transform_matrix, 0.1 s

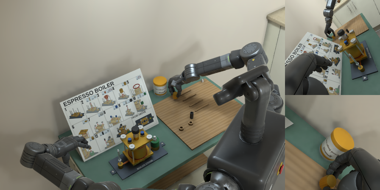R 539 -480 57, 0 0 -100, 94 -33 0, 21, tips 15 27 124, 23 63 126, 6 63 125, -10 40 61, -21 40 55. L 596 193 209, -3 -28 -96, 10 95 -28, 96, tips 15 12 123, 21 -106 124, 4 -106 125, -13 -107 122, -28 -104 102. Base. Camera -147 727 1281, 45 -60 -66, -83 -56 -6
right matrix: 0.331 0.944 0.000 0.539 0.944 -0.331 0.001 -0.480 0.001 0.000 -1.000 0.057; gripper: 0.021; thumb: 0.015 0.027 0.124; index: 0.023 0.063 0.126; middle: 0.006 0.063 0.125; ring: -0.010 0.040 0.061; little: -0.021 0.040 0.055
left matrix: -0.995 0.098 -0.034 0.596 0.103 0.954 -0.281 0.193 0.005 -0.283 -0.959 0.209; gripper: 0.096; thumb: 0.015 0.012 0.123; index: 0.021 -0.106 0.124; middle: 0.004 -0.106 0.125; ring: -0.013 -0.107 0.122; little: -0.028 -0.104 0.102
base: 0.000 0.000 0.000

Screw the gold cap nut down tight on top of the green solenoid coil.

right matrix: 0.331 0.944 0.000 0.539 0.944 -0.331 0.001 -0.480 0.001 -0.001 -1.000 0.063; gripper: 0.006; thumb: 0.015 0.038 0.121; index: 0.023 0.058 0.124; middle: 0.006 0.058 0.123; ring: -0.010 0.040 0.058; little: -0.021 0.040 0.053
left matrix: -0.995 0.097 -0.033 0.596 0.103 0.954 -0.281 0.193 0.005 -0.283 -0.959 0.208
